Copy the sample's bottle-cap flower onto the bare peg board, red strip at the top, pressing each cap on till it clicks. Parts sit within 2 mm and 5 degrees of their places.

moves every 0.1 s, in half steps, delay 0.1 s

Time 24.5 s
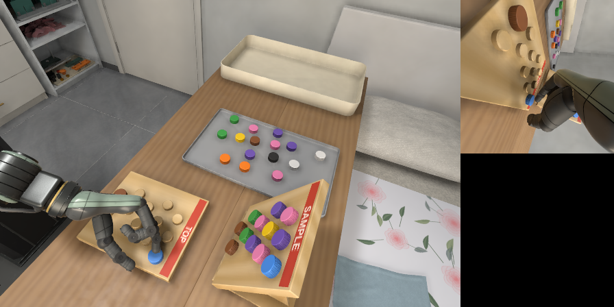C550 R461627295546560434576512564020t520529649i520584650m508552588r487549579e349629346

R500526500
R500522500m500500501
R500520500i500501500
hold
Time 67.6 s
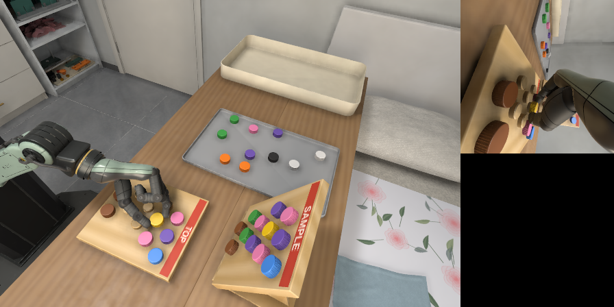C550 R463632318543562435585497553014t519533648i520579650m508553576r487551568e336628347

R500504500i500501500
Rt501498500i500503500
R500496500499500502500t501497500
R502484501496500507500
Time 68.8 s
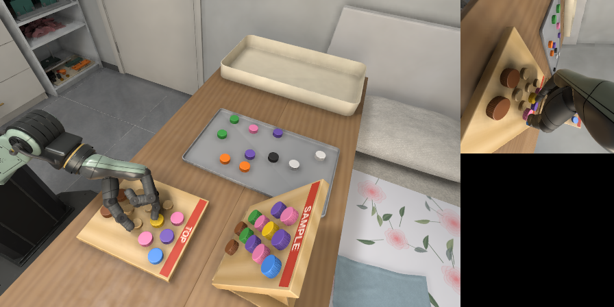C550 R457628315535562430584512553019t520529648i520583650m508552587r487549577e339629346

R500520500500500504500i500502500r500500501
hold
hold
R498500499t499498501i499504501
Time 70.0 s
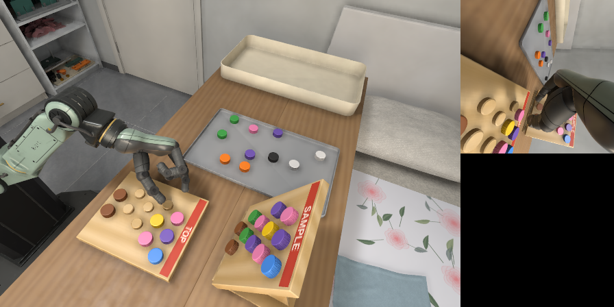C550 R474622332540562433582508556023t519527649i520586650m508552589r487548580e358629345

R572500568503492495500
R572504568505492496500
R572506568505492496500
R573508566504494493500
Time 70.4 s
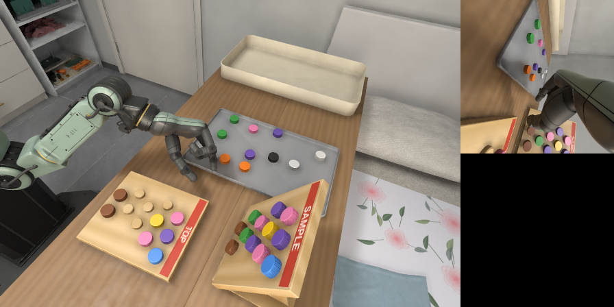C550 R488622345544562435580505560023t519527649i520586650m508552589r487548580e372627349

R573510566504494493500
R571514565505492496500
R569520564505492496500
R565526560503492495500
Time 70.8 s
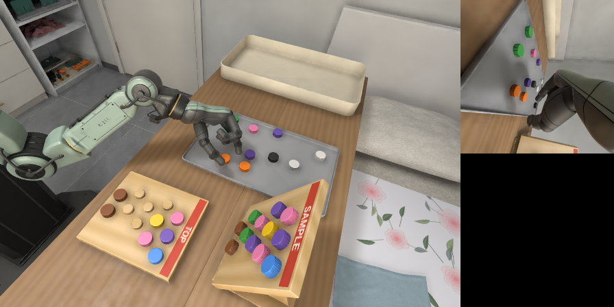C550 R507624362549562439577501563023t519527649i520586650m508552589r487548580e384624354

R556530552503492495500
R538528535
R520524518504496497500
R508518507
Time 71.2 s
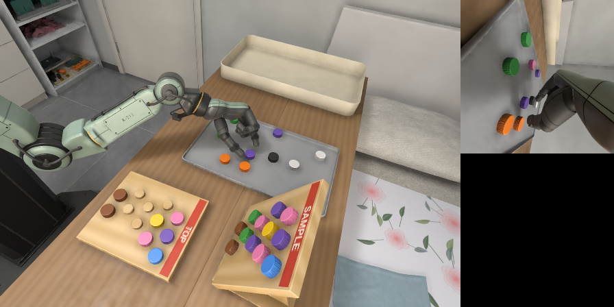C550 R519630373553562442575498566023t519527649i520586650m508552589r487548580e391620358

R503512499
R501506498
hold
hold
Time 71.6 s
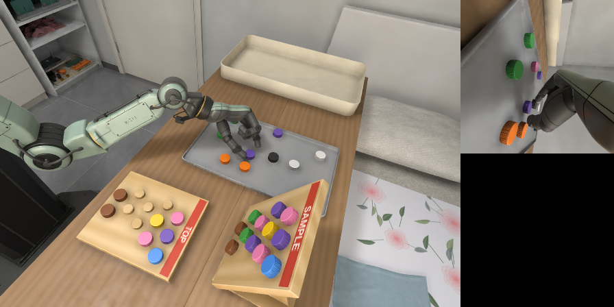C550 R520633374554562443574497567023t519527649i520586650m508552589r487548580e391620358

hold
R500514500t500505500i500496500
R500526500t501506500i501494500
R498518499t501506500i501494500
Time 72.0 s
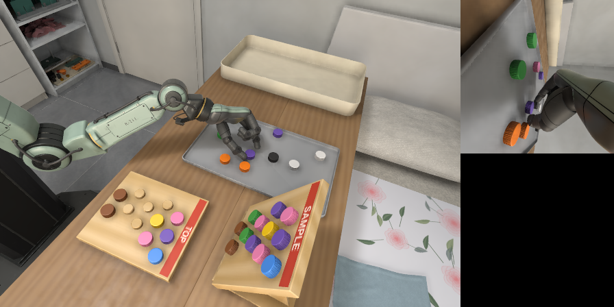C550 R520635374554562443574497567019t519530649i520584650m508552589r487548580e391620358

R498504499t500505500i501494500
R500500500t500502499i500497499
Rt500507498i501493498m500500498r500500498
Rt501512497i502488497m500500496r500500496
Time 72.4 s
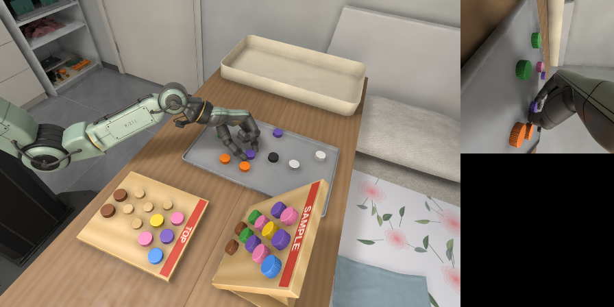C550 R520637374554562443574497567014t520533649i520579650m508552589r487548580e390621358

Rt501514497i502487497
R498498499m500500496r500500496
R496486495t501514496i501487496m500500496r500500497
R490470490m500500496r500500497
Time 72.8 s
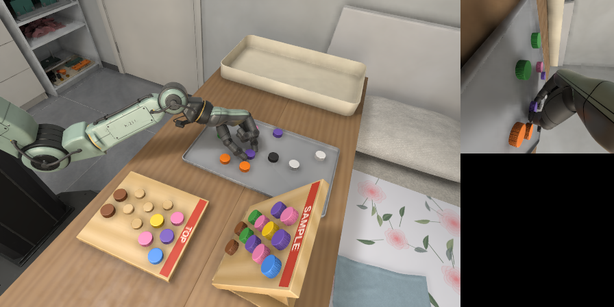C550 R520636374554562443574497567012t520534649i521578650m508552584r487548574e390621358

R471460474500502500500m500500496r500501497
R449456455
R434462442m500500496r500501497
R426470435
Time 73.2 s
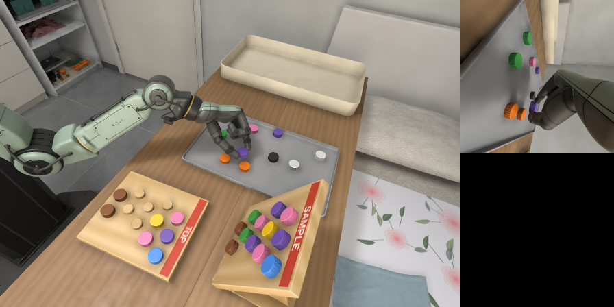C550 R514628369554562443574496567012t519535648i520578650m509552580r487549571e386623355

R422480431499504502500m500501498r500501497
R420486430
R420492430m500502499r500502499
R420498430
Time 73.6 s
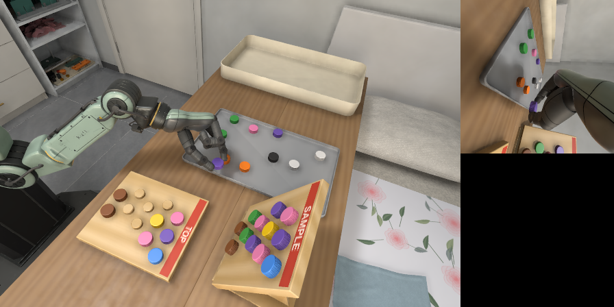C550 R494623352553562443575496566012t519535648i520578650m509553577r487551568e372627349

R421502428498504499500
R420506430
R424512434499504502500
R432518441
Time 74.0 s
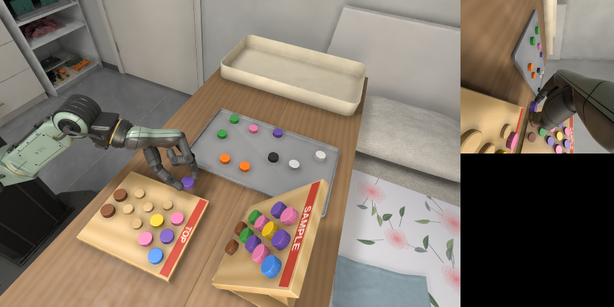C550 R476624337553562442576496565013t519535648i520578650m509554576r487552568e354629345

R451520456
R473518475
R488516489
R496512495
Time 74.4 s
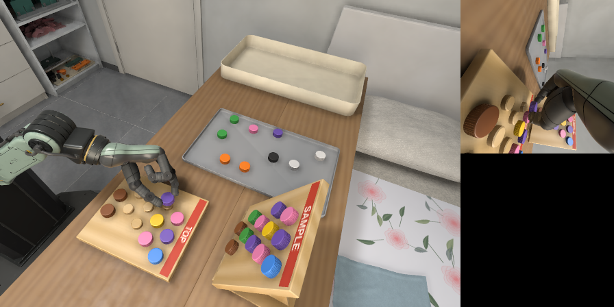C550 R467627329552562442576496565013t519535648i520578650m509554576r487552568e341629345

R499506497
hold
hold
hold
R498508499t501507499i501493499
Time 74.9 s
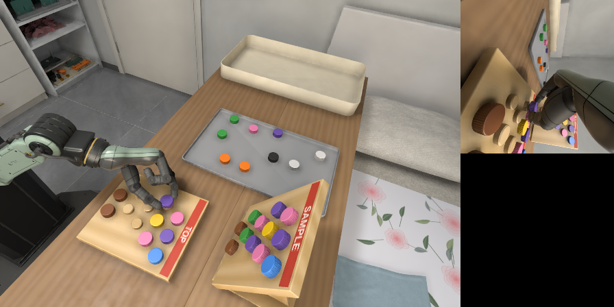C550 R467629329552562442576497564013t519535648i520578650m509554576r487552568e339629346

R498514499t500499500i500499500
R499516497i500501500
R500516500
R500512500t500500499i500501500
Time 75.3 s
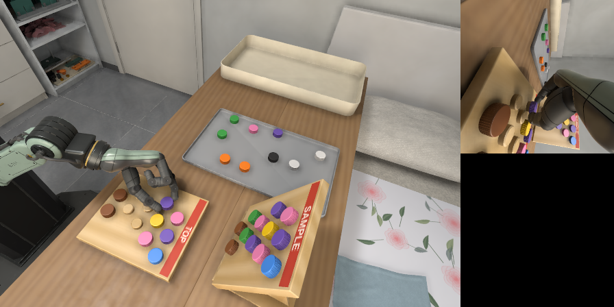C550 R467631328552562441576497564015t519533649i520579650m509554576r487552568e338629346

Rt500499500
R500498500t500497500i499503500
R500496500
R500486500494500506500t500497500m500499502r500499502
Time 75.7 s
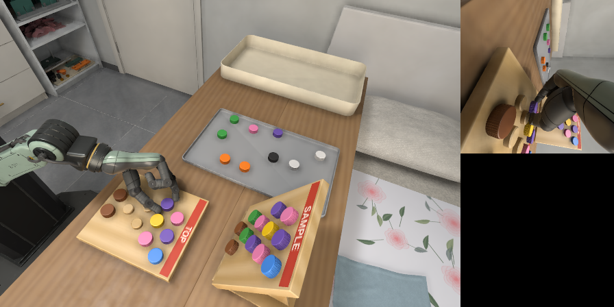C550 R467632328552562441576497564017t519532648i520582650m509554576r487552568e337629346

R498476499489500512500i500500499m500499503r500499503
R486476492487500515500m500499504r500498504
R472482484488502516500i500499500m500499507r500498506
R473492483492502509500i500500501m499500507r500499506
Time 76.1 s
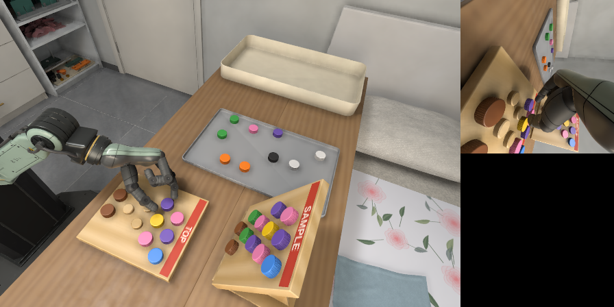C550 R465628328547562437576507564020t519529648i520583649m509553579r487551571e342629345

R484502488m499500503r500499506
R493518496m500500503
R498528499m500500503r500499502
R500522500i500501500r500500501
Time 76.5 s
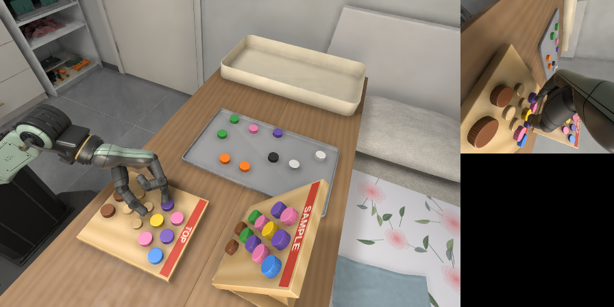C550 R461629325545561435576512564020t519529648i520583650m508553585r487549578e341629345

R498520499i500501500m500500503
hold
hold
R500500500t501498500i500503500
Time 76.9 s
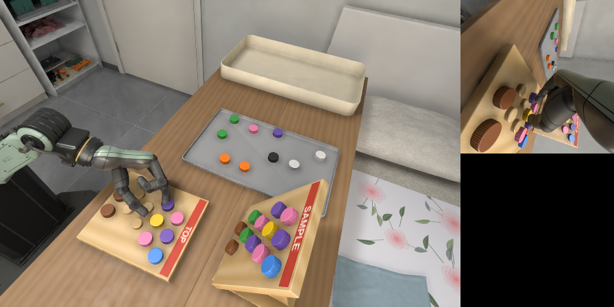C550 R461629325546560435577510563020t519529648i520583650m508552589r487549579e339629345

R503484504501498507500
R525470525501494503500t500498500
R542468551502488501500
R554478567504484500500
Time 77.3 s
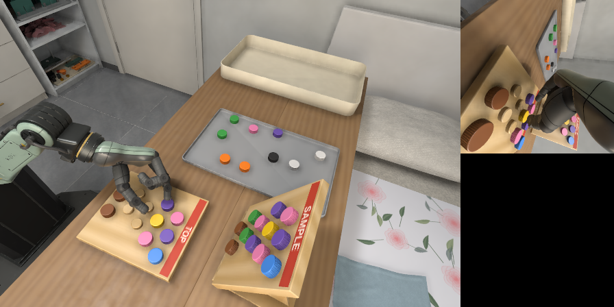C550 R463626327546561436575511565023t520527648i520586650m508552589r487549579e344629345

R560486573505484498500i500499500
R563492575505482498500
R562496577505482498500
R561496576505482498500
